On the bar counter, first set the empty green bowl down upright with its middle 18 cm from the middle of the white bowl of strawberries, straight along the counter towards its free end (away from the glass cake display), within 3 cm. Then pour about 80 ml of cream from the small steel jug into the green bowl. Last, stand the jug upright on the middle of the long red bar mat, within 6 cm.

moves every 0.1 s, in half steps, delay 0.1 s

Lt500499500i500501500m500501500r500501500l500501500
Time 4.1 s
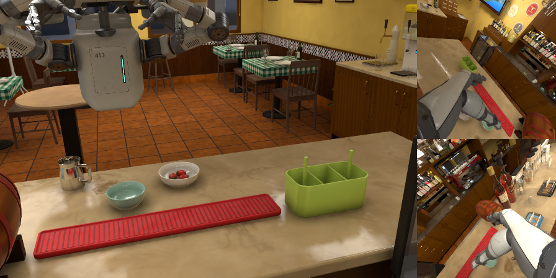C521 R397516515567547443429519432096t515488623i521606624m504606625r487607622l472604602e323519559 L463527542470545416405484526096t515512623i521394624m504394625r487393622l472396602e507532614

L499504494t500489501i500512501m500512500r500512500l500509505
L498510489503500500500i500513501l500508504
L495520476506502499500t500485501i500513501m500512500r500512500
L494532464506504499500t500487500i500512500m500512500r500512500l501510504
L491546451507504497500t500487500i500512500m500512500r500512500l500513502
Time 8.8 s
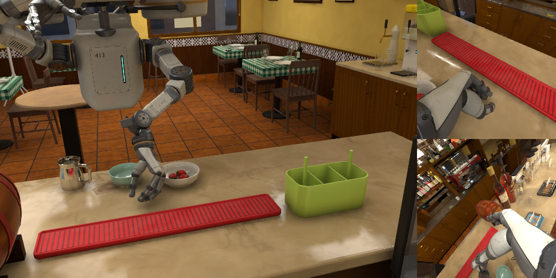C521 R397516515567547443429519432096t515488623i521606624m504606625r487607622l472604602e323519559 L449634482460579454411477539012t515475624i521449625m504449625r488446622l472445609e474572572

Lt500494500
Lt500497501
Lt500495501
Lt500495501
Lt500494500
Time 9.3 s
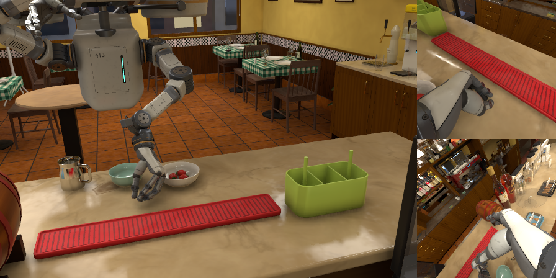C521 R397516515567547443429519432096t515488623i521606624m504606625r487607622l472604602e323519559 L449634482460579454411477539001t515466625i521450626m504450625r488449622l472447609e474572572

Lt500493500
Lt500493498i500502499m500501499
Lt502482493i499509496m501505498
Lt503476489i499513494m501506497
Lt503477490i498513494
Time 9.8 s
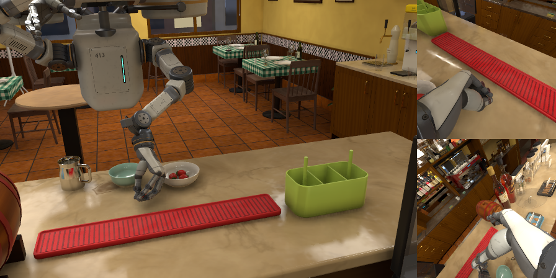C521 R397516515567547443429519432096t515488623i521606624m504606625r487607622l472604602e323519559 L449634482460579454411477539000t515458624i521449626m504451625r488449622l472447609e474572572

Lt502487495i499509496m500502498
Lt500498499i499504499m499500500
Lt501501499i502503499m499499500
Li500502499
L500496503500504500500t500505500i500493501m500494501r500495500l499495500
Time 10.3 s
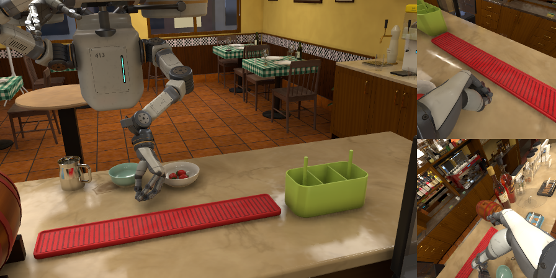C521 R397516515567547443429519432096t515488623i521606624m504606625r487607622l472604602e323519559 L449634482460579454411477539000t514459623i522450626m504451625r488449622l472447609e474572572

L499490504500508500500t500513501i501487501m500485501r500486501l500490501
L497482508500516500500t500518501i501478501m500479501r500482500l501485500
L497474510500522500500i500482500m500485500r500488499l500487500e531480512
L496468516498528499500t500509500i499488499m500491500r500491499l501493499e537472514
L494466523500534500500l500493500
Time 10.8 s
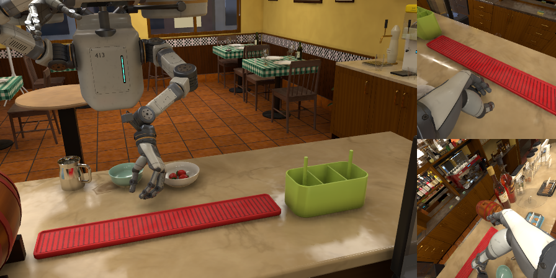C521 R397516515567547443429519432096t515488623i521606624m504606625r487607622l472604602e323519559 L448629484454579459417478551031t514477624i522430627m504431626r488432621l472432610e481568575

L493466527500536500500t501501500l500495500
L492466529500536500500
L489472532500536500500t501499501
L488474533500538500500i500501500
L486478537500538500500t500499500
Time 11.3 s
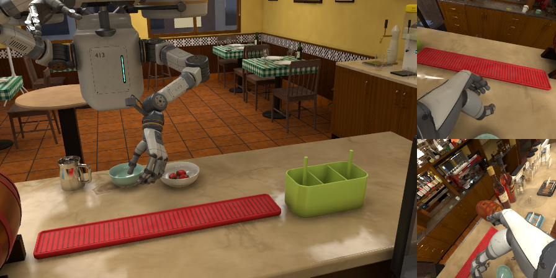C521 R397516515567547443429519432096t515488623i521606624m504606625r487607622l472604602e323519559 L445620493443579477439478576035t515478625i521428626m503429626r487428621l472426610e490563581

L485484538500538500500
L483490537500538500500
L481496536500536500500e516494516
L484502533500530500500e510496510
L487506525500526500500
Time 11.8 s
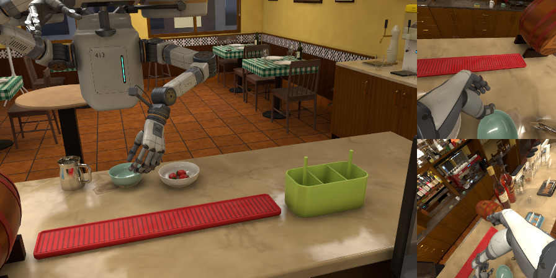C521 R397516515567547443429519432096t515488623i521606624m504606625r487607622l472604602e323519559 L440617504438579498468478592034t515478624i521429626m503429626r487428621l472426610e495561585

L491508516500518500500
L493506510500510500500
L496502505500504500500
L499500502500502500500
hold
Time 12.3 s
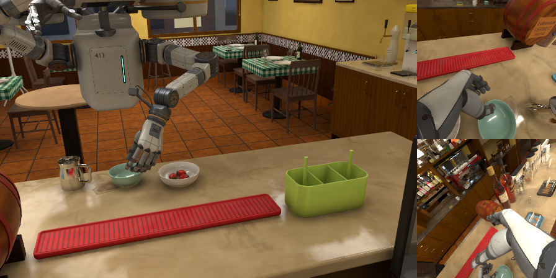C521 R397516515567547443429519432096t515488623i521606624m504606625r487607622l472604602e323519559 L438618507438579505479478595034t515478624i521429626m503429626r487428621l472426610e496562586

hold
L498508499t500499500m501501500r500501500l500501500
L494518501
L490530503
L489540502501500498500
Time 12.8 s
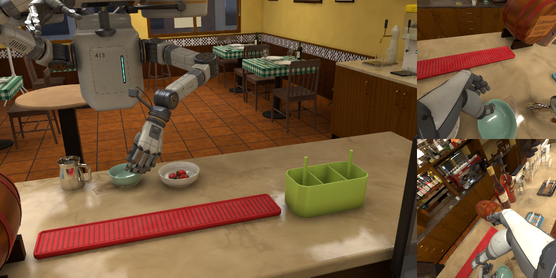C521 R397516515567547443429519432096t515488623i521606624m504606625r487607622l472604602e323519559 L437621507438579505480478595033t515477624i521429626m504429626r487429621l472427610e495564586

L486546502
L486544502t500495500i500506500m500506500r500505500l500505500
L489538502
L492528501i500506500m500506500r500505500l500505500
L494518501t500496500i500506500m500506500r500505500l500506500
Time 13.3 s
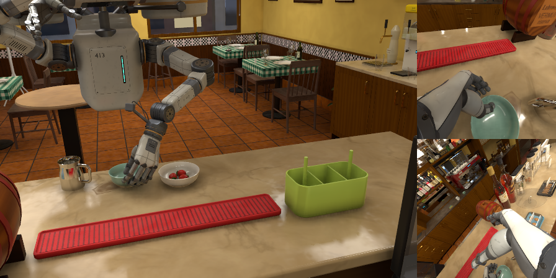C521 R397516515567547443429519432096t515488623i521606624m504606625r487607622l472604602e323519559 L434632508439579506480477595023t515473624i521434626m504435626r488433621l472431610e492569584

L497510500t500496500i500506500m500506500r500505500l500506500
L498504499t500496500i500507500m500506500r500505500l500506500
Lt500496500i500507499m500506499r500505500l500506500
L500500500t500496500i500507500m500506500r500505500l500506500
Lt500496500i500506500m500506500r500505500l501506500
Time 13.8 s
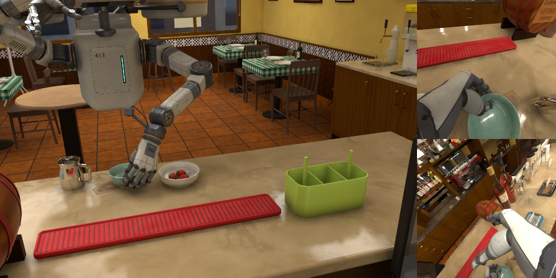C521 R397516515567547443429519432096t515488623i521606624m504606625r487607622l472604602e323519559 L433634508439579506479477595009t515467624i521444625m504443625r487441622l472440610e491570584

Lt500495500i500505500m500505500r500505500l501506500
Lt500495500m500500499r500505500
Lt500499500m500501499r500506500l500504499
Lt501486495i499508497m500505498r500507500l500505499
Lt503473487i498516493m500510496
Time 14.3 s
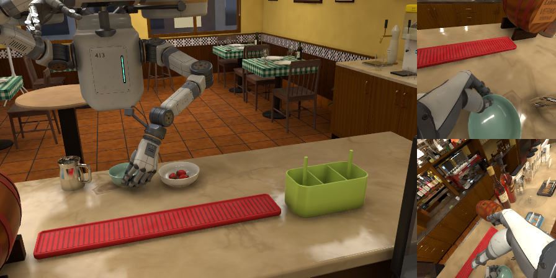C521 R397516515567547443429519432096t515488623i521606624m504606625r487607622l472604602e323519559 L433634508439579506479477595001t515464625i521448626m504446625r487449622l473448609e491570584

Lt505464480i498521489m500512494
L500498500r501506497
L502488501t504465481i495521489m502513494e504486501
L504474501i497522489
L506458502i498523488r501503499
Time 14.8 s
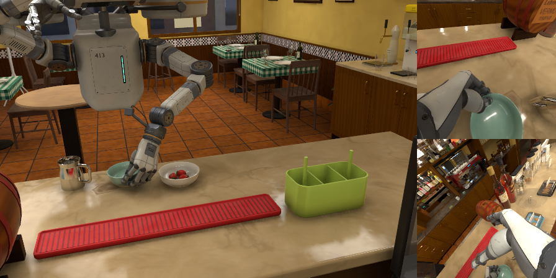C521 R397516515567547443429519432096t515488623i521606624m504606625r487607622l472604602e323519559 L434632508439579505479478595000t515461623i521449626m506449625r487454621l473451609e492568584

L508446503
L508452503
L503468502
L502484501
hold
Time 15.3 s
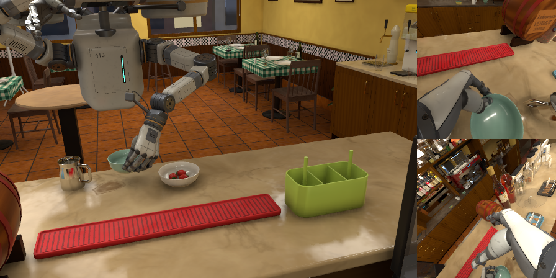C521 R397516515567547443429519432096t515488623i521606624m504606625r487607622l472604602e323519559 L435622509439579505479478595000t515461624i521450625m509449626r488454621l473451609e495563585

hold
L509496501502498501500t506465481m496512493
L522490504502494501500
L541484508500488500500
L561480512500484500500
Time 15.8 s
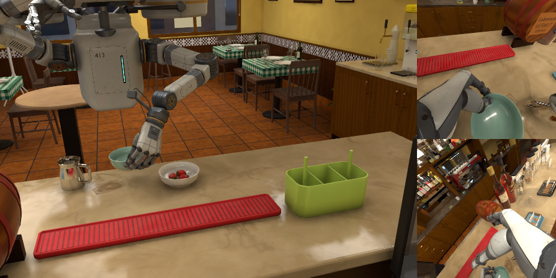C521 R397516515567547443429519432096t515488623i521606624m504606625r487607622l472604602e323519559 L439620509438579504476477594000t516461624i521450625m509449625r488455621l473451609e497562588

L580478516500478500500e536480546
L592476519500474500500m497513492e537478551
L601480521502474501500e535484557
L605484522502472501500e531490559
L605488522500472500500m502509495r500501499e527492559
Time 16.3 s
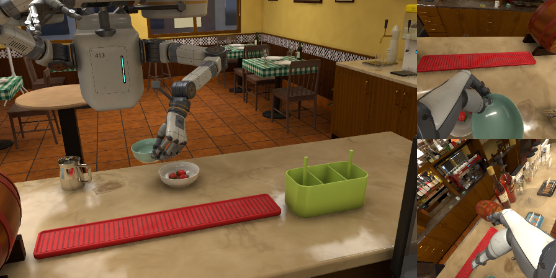C521 R397516515567547443429519432096t515488623i521606624m504606625r487607622l472604602e323519559 L462615513439579490456477587000t515461624i520449625m502450625r488455621l473451609e507558603

L605492522500472500500i498523488m503507496e521494552
L604498520500472500500e516496546
L604502520500472500500m501510495e513498544
L604506520502472501500e510496537
L604512520502472501500
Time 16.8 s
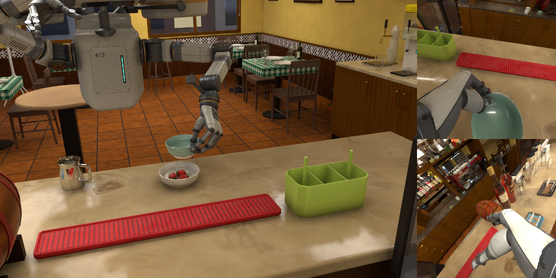C521 R397516515567547443429519432096t515488623i521606624m504606625r487607622l472604602e323519559 L491614519444579474434477572000t516461624i521450625m504449625r487454621l473451609e511557616

L604520520500472500500
L596528520500472500500
L589538517500472500500
L580548516501474498500
L567556514501478498500
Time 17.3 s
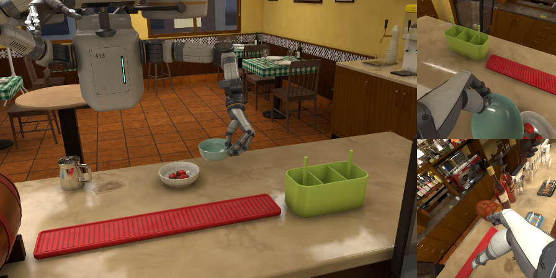C521 R397516515567547443429519432096t515488623i521606624m504606625r487607622l472604602e323519559 L518622524453579460418477552000t516461624i521450625m504449625r487454621l473451609e512560620

L547554510500482500500
L530546507500486500500
L516534504500492500500
L508522503500496500500
L503510500
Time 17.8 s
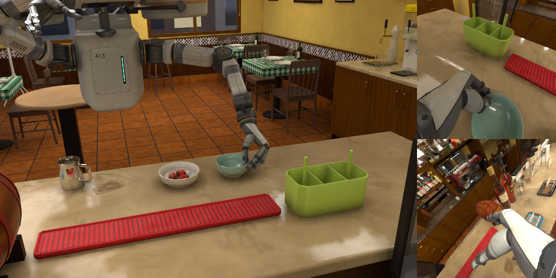C521 R397516515567548443429519432096t515488623i521606624m504606625r487607622l472604602e323519559 L528634526458579455412477541000t516461624i521450625m504449625r487454621l473451609e511564618

hold
hold
Lt504473488i498518492m500508496r500501500
Lt501490497i499506498m500503499
Lt500501500i500499500m500499500r500499500l500499500
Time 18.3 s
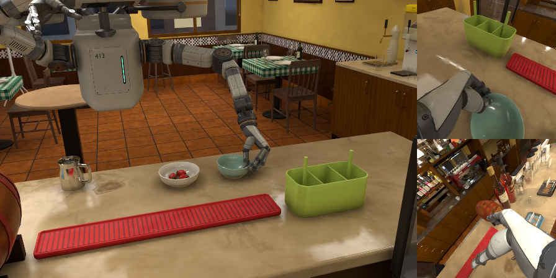C521 R397516515567547443429519432096t515488623i521606624m504606625r487607622l472604602e323519559 L528634525459579454412477541000t516461624i521449626m503449626r487455621l473451609e511564617

Lt500503500i501495501m501497500r499496500l500496500
Lt500505500i501493501m500495500r500495500l499495500
L500502500t500508499i500487500m500489499r499487500l499486501
Lt500508500i500491500m500492500r500488501l500489500
Lt500503500i500496499r500489501l501493500
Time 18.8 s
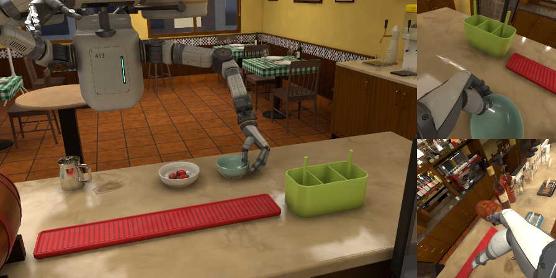C521 R397516515567547443429519432096t515488623i521606624m504606625r487607622l472604602e323519559 L528635526459579454412477541013t515468624i521440626m504441625r487446621l472442609e511564617

L500498500t500503500i500496499m500494500r501490501l500492500
L500490500t500513500i500485499m500486500r501485500l498482501
L498480499t500526500i499475500m500472500r501473500l497472500
L494466498500504500500t500534500i500466500m500466500r500464500l498470496
L485452497497510500500t500526500i500472499m500473500r500470500l502478494e505478511
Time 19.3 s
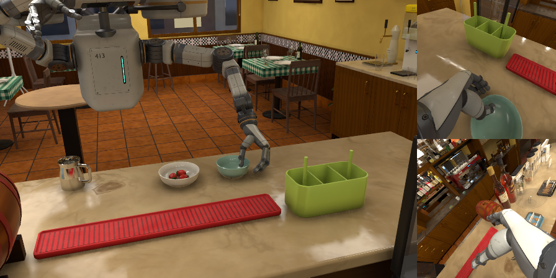C521 R397516515567547443429519432096t515488623i521606624m504606625r487607622l472604602e323519559 L528632525458579455412477541054t515488624i521419626m504419626r488420622l470415610e512563619

L472442495496516502500t500517499m500483499l503488495
L454438492496520502500r500494499l502493496
L438444487495528504500l500496498
L423450484492534504500
L412462481492534504500
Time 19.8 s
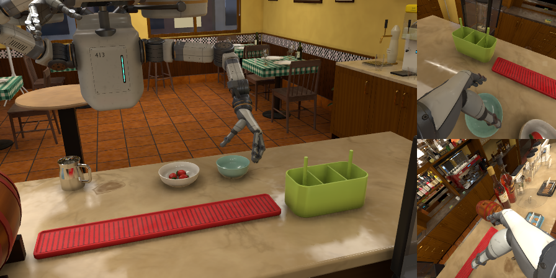C521 R397516515567547443429519432096t515488623i521606624m504606625r487607622l472604602e323519559 L516617523448576460422477558096t515510624i521396625m504396625r488396622l472397603e512558622

L407472482493534503500
L401480480492536504500
L401484480494536505500
L401486480494536505500e493504468
L400490482492534504500e491504464
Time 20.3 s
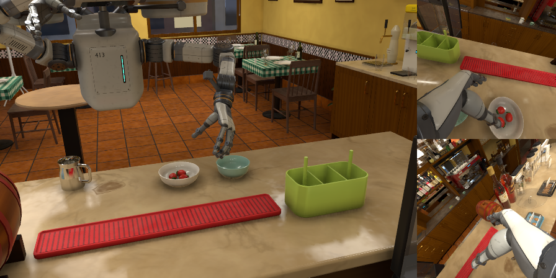C521 R397516515567547443429519432096t515488623i521606624m504606625r487607622l472604602e323519559 L489610518435572475447480582096t515510624i521396625m504396625r488395622l472397603e511559616

L396492480492536504500e489504460
L400496482493534503500e486512455
L398496481492534504500e481520452
L397500482492536504500e475520445
L397504482492536504500
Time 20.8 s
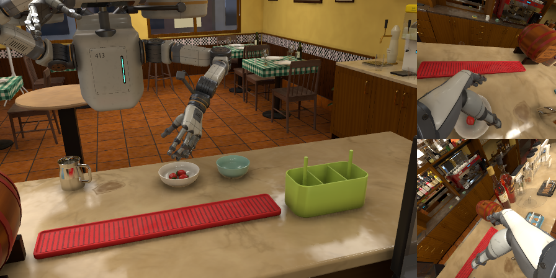C521 R397516515567547443429519432096t515488623i521606624m504606625r487607622l472604602e323519559 L461608514427568494478485596096t515510624i521396625m504396625r488395622l472397603e507563603

L398504484492534504500
L397506485492534504500
L399510486493534503500
L399514486493534503500e446526441
L399518489494534505500e439526444
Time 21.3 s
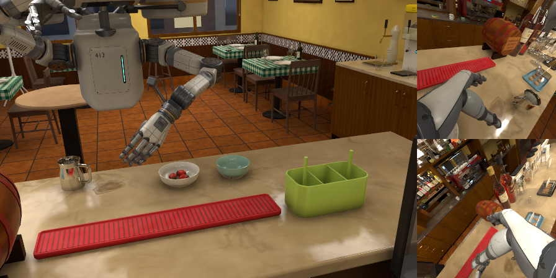C521 R397516515567548443429519432096t515488623i521606624m504606625r487607622l472604602e323519559 L432610510426566514512492599096t515510624i521396625m504396625r488395622l472397603e495570587

L401524493494534505500
L406528497492532504500
L422530498493528503500
L438528500493522503500
L457522501496516502500
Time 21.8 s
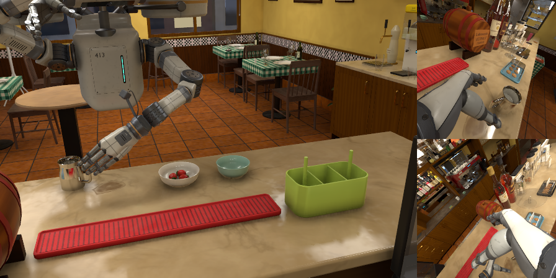C521 R397516515567548443429519432096t515488623i521606624m504606625r487607622l472604602e323519559 L408617509431564532541498591096t515510624i521396625m504396625r488395622l472397603e476579576

L476516502497508500500
L489508502498504499500
hold
hold
hold
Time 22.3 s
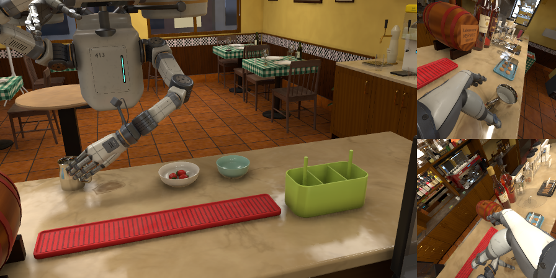C521 R397516515567547443429519432096t515488623i521606624m504606625r487607622l472604602e323519559 L403620510433565536547500588096t515510624i521396625m504396625r488395622l472397603e472580574

hold
L493504503t500498500i500502500m500502500r500502500l500501501
L485508507
L471516513i500501500
L462524519500498503500
L458526521
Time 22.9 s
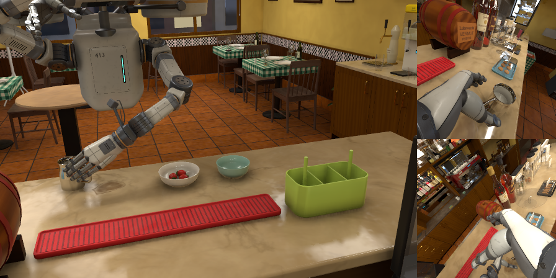C521 R397516515567547443429519432096t515488623i521606624m504606625r487607622l472604602e323519559 L398623513432564535546500589096t515508624i521397625m504397625r488397622l472398604e471582575

L458524521t500493501i500507501m500506501r500505500l500502501e492510501
L463522518t500492500m500506500l501507503
L472516515t500493500r500505500
L483510510i500504500m500504500r500505500
L491506506t499496501i500501500m500501500
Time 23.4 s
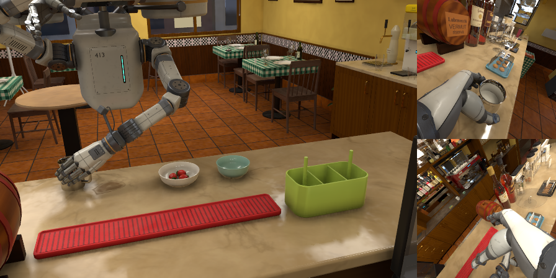C521 R397516515567547443429519432096t515488623i521606624m504606625r487607622l472604602e323519559 L389628517432564535546500589081t516500624i521405626m504404625r488403621l473405606e469585576

L496504502t500490501i500504500m500503500
Lt500500501i500501500l500502501
Lt500503500
Lt500497499i500504499m500506500r500506500l500509503
Lt500492499i500510499m500512500r500512500l500517502
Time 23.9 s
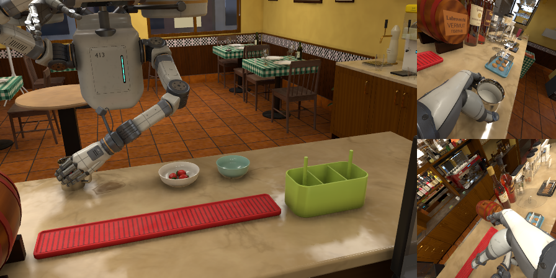C521 R397516515567547443429519432096t515488623i521606624m504606625r487607622l472604602e323519559 L389628517432564535546500589075t515498625i521408626m504407625r488407621l473408608e469585576

Lt500490500i500511500m500512500r500512500
Lt500489500i500513500m500504500r500512500l500506500
Lt500492500i500503500m500501500r500501500l500496500
Lt501475497i499508499m500504499r500502500
Lt502460491i499515498m500508498r500503500
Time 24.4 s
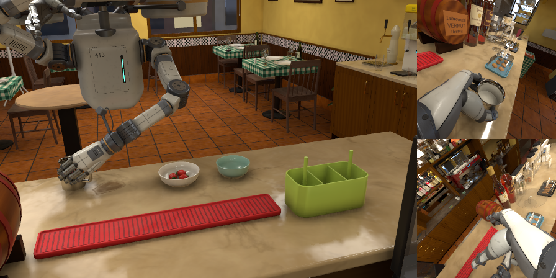C521 R397516515567547443429519432096t515488623i521606624m504606625r487607622l472604602e323519559 L389628517432564535546500589062t515492624i521416625m504414625r487417622l473418610e469585576

Lt503458490i499519498m500510498
Lt502458489i500523497m500514498r501505499l500502500
Lr501506499
hold
hold
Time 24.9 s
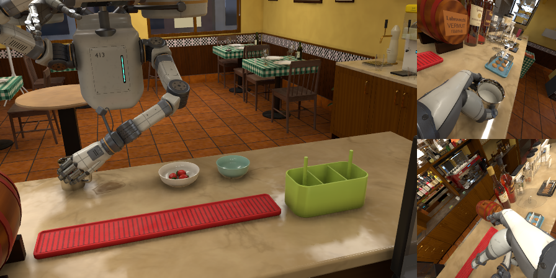C521 R397516515567547443429519432096t515488623i521606624m504606625r487607622l472604602e323519559 L389628517432564535546501589059t516489624i521416625m504414625r488416621l473419610e469585576

hold
L500492500
L502484501
L503470500
L507462500
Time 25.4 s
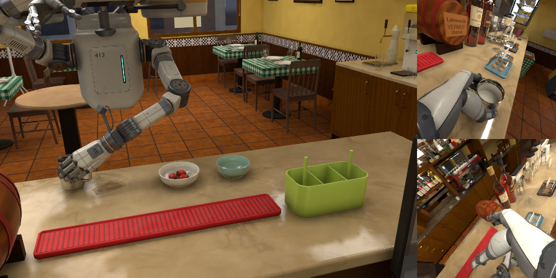C521 R397516515567548443429519432096t515488623i521606624m504606625r487607622l472604602e323519559 L389625517432564535546500589059t516489624i521416625m504414625r487416621l473419610e471583575

L507456500
L507458500
L506468499
L503478500
L502488501
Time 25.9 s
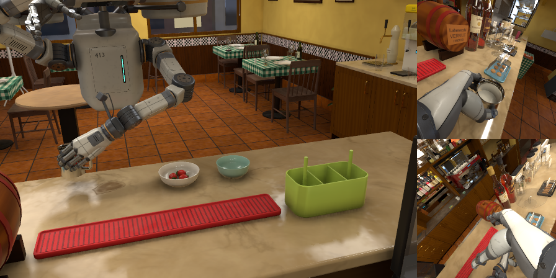C521 R397516515567547443429519432096t515488623i521606624m504606625r487607622l472604602e323519559 L390616517432564535546500589059t516489624i521416625m504414625r487416621l473419610e474579575

hold
hold
hold
L505494504500498500500
L512486511500496500500
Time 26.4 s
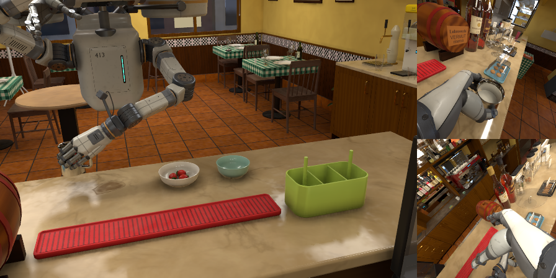C521 R397516515567547443429519432096t515488623i521606624m504606625r487607622l472604602e323519559 L391615518431564535545500589059t516489624i521416625m504414625r487416621l473419610e475578575

L524474518500492500500e542472513
L537466524498488499500
L552458530500482500500
L566452535500478500500
L580450536501476498500
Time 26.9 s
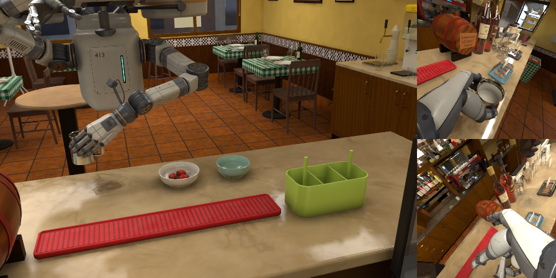C521 R397516515567547443429519432096t515488623i521606624m504606625r487607622l472604602e323519559 L403606524427564524532501595059t516489624i521416625m504414625r488416621l473419610e492568584

L587452533501474498500t501459489m501514498
L592458529498474499500e561452576
L600462525496472499500e556460587
L602472519494474498500e546472590
L604478516492474494500e534484589
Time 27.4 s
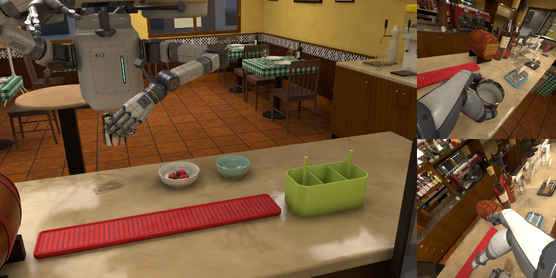C521 R397516515567547443429519432096t515488623i521606624m504606625r487607622l472604602e323519559 L428595531424565502506504600059t515489624i521416625m504413626r488416621l473419610e508556606

L605482512487474491500
L605488509485472489500
L604494506485472487500
L605498504483474486500
L606502503483472486500
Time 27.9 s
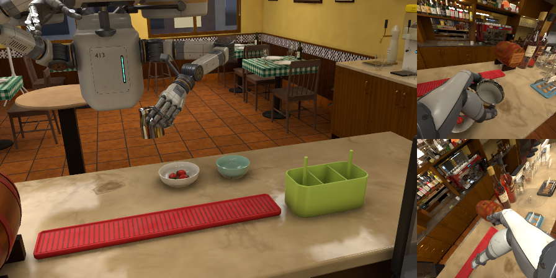C521 R397516515567547443429519432096t515488623i521606624m504606625r487607622l472604602e323519559 L458593532435571474482518597059t515489624i521416625m504413626r488416621l473419610e513555629

L608506501484472484500
L603508500486472482500
L600514498486474482500
L590516498487476483500
L578516497491478486500
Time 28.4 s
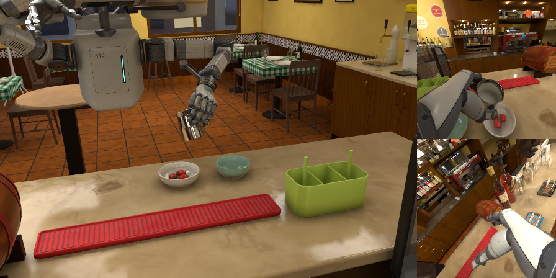C521 R397516515567548443429519432096t515488623i521606624m504606625r487607622l472604602e323519559 L486596532456575450463535586059t515489624i521416625m504413626r488416621l473419610e513556640

L573518498492478487500
L573522498493478485500
L573524498492478484500
L577530496493478483500
L584538496492474480500
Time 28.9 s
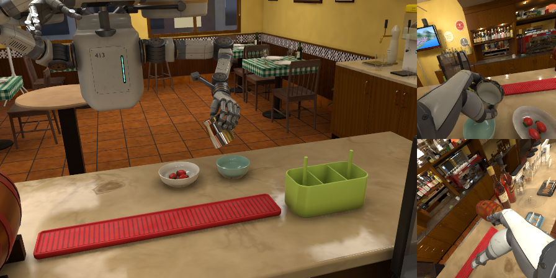C521 R397516515567547443429519432096t515488623i521606624m504606625r487607622l472604602e323519559 L507603530478575438452547574059t515489624i521416625m504413626r488416621l473419610e512557641

L586544498492472480500
L578546497492474480500
L570544499494478481500e498532479
L554536500496482485500
L539530504498484489500
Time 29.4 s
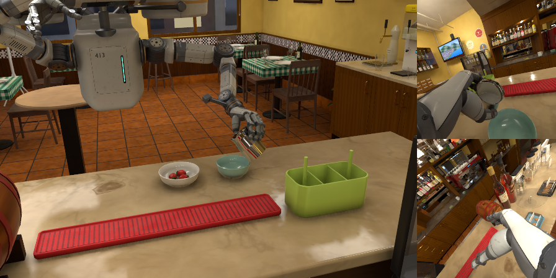C521 R397516515567548443429519432096t515488623i521606624m504606625r487607622l472604602e323519559 L528615529505573432447559560059t515489624i521416625m504414626r488416621l473419610e512564636

L524516500499490492500t503459489i499523496
L513512502
L504504501500498497500
hold
L499498502
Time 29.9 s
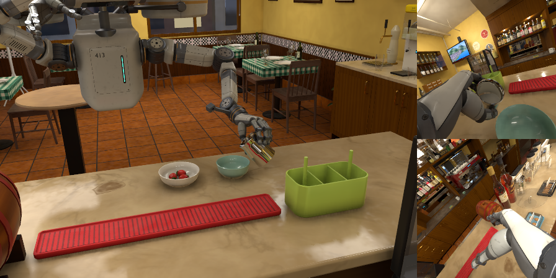C521 R397516515567548443429519432096t515488623i521606624m504606625r487607622l472604602e323519559 L532618530511572432446562557059t516490625i521416625m504414626r488417621l473419610e512566634

hold
hold
hold
hold
hold
